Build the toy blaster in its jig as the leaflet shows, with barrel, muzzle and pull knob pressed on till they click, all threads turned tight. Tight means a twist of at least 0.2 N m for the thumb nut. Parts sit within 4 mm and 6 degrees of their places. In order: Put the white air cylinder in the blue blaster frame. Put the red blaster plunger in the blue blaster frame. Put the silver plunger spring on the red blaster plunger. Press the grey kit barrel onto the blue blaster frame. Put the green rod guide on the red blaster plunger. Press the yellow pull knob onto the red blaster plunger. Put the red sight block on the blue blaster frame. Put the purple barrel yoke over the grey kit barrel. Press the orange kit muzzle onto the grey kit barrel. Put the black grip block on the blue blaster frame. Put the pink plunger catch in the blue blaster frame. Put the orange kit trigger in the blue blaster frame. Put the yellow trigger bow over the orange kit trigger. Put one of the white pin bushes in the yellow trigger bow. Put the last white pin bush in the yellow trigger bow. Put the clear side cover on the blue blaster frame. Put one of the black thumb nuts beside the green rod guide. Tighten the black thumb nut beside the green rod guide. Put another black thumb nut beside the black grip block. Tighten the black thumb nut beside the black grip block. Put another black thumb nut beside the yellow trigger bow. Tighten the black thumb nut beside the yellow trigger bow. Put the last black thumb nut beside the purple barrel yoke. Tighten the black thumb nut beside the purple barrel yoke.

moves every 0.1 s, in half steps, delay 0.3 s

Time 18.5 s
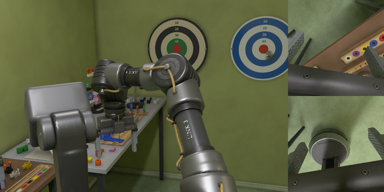C514 R471614504500600500593500537110e515541457 L373625469500600500407500464110e367548406

hold
R500498500 L500498500
R500492500e500492500 L500492500e500494500
R500484500e500484500 L500486500e500486500
R500478500e502478501 L501478498e498476499
R501472498e502472501 L501472498e498472499
R500464500e500464500 L500464500e500464500
R500456500e500458500 L500458500e500458500
R500450500e498454499 L500450500e502452499
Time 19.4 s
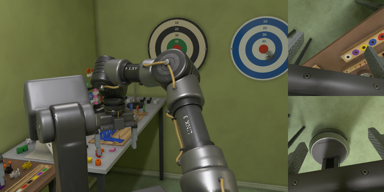C514 R471610504500600500593500537110e515537457 L373621469500600500407500464110e367544406

R501446498e497452497 L500444500e504450499
R501446498e495450494 L500444500e504450499
R500452500e499454498 L500452500e500456500
R500454500e498454499 L500454500e500456500
R500456500e500456500 L500456500e500456500
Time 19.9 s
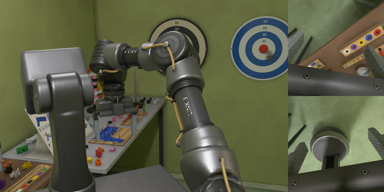C514 R471597504500600500593500537110e515525456 L373608469500600500407500464110e368532405

R500456500e500456500 L500456500e501454498
R500458500e501458502 L501458498e498456499
R501456498e501456502 L501456498e498456499
R500454500e500454500 L500454500e500456500
R500456500e500456500 L500456500e500456500
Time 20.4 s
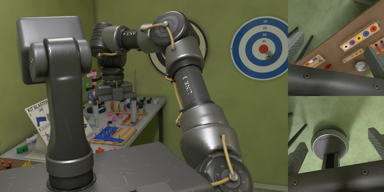C514 R471585504500600500593500537110e515514456 L373596469500600500407500464110e368521405

R500456500e500456500 L500456500e500456500
R501456498e502456501 L500456500e500456500
R500456500e500456500 L500456500e500456500
R500456500e500456500 L500456500e500456500
R500456500e500456500 L500456500e500456500
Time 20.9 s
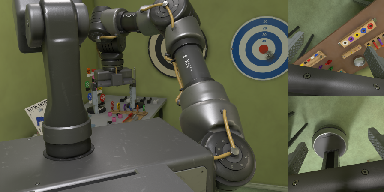C514 R471574504500600500593500537110e515502456 L373585469500600500407500464110e368509405

R500456500e500456500 L500456500e500456500
R501454498e500456500 L501454498e500456500
R500454500e500456500 L500454500e500456500
R500456500e500456500 L500456500e500456500
R500458500e500456500 L500458500e500456500
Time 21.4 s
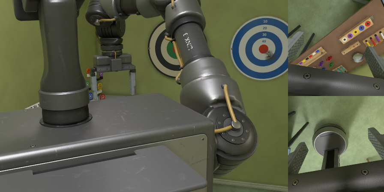C514 R471563504500600500593500537110e515491456 L373574469500600500407500464110e368498405

R500454500e501454498 L500452500e500454500
R501456498e500456500 L500456500e500456500
R501456498e500456500 L501456498e500456500
R500458500e502458501 L501458498e498458499
R500456500e500456500 L500456500e498456499
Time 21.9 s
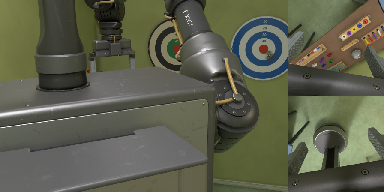C514 R471551504500600500593500537110e515480456 L373562469500600500407500464110e368486405

R500454500e500456500 L500456500e500456500
R500454500e500456500 L500456500e500454500
R500456500e500456500 L500456500e500456500
R501458498e500456500 L500456500e500456500
R500454500e500454500 L500454500e500456500
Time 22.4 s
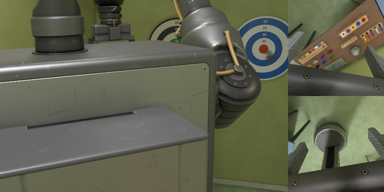C514 R471540504500600500593500537110e515468456 L373551469500600500407500464110e368475405

R500454500e500454500 L500454500e500454500
R500454500e500454500 L500454500e500454500
R501458498e502458501 L501458498e498456499
R501462498e503460503 L501462498e496460501
R500468500e505462506 L500468500e493462502
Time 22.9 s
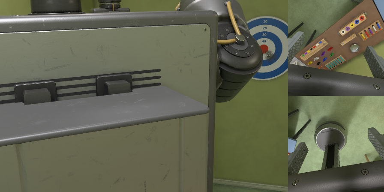C514 R471528504500600500593500537110e515457456 L373539469500600500407500464110e368463406

R500476500e503470503 L500476500e496470501
R500484500e502482501 L500484500e498480499
R500490500e500492500 L498492499e500492500
Re498496499 L500494500
hold
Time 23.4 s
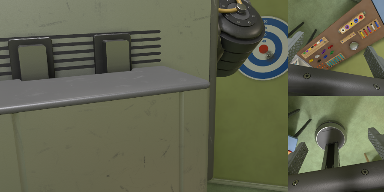C514 R471521504500600500593500537110e515448457 L373532469500600500407500464110e367455406

hold
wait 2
B502500495
R500500500 B506500486
B511500475
R505502506 B516500465
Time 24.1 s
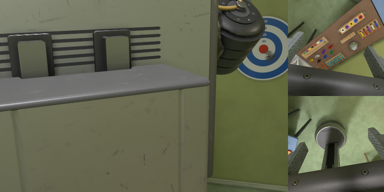C514 R471520504500600500593500537110e515448457 L373532469500600500407500464110e367455406

L504502507 B521499456
B525499447
R505502504 L505500506 B528498440
B531498433
L504498499 B534498426
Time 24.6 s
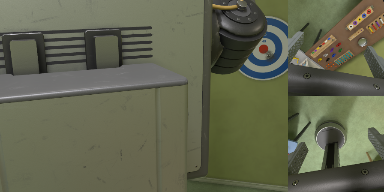C514 R487520510500600500597500526110e528448459 L386531487500600500403500475110e373455428

B536497422
R504500501 B537497418
B538497417
B540497416
B540497415
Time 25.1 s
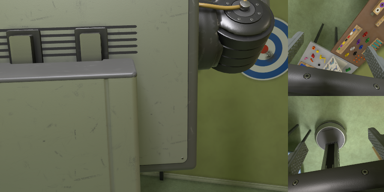C514 R520520516500600500600500503110e546448458 L416531517500600500400500497110e390455460

B538497417
B536497421
B534497426
B533497431
B530498437
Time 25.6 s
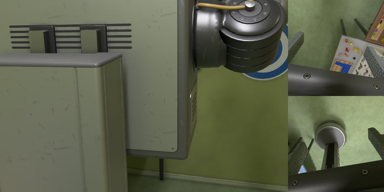C514 R570521513500600500595500470110e577448448 L472532548500600500405500530110e431455505

B526498447
R494498500 B522498453
L494498498 B517499462
B513499472
B508499481
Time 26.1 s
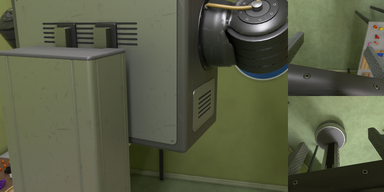C514 R600521502500600500587500450110e591448438 L512532557500600500413500550110e458455522

R494498498 L494498498 B504499491
R493498502 L494500500 B502499498
L494500500 B505499501
R498498501 B509499503
B513499506
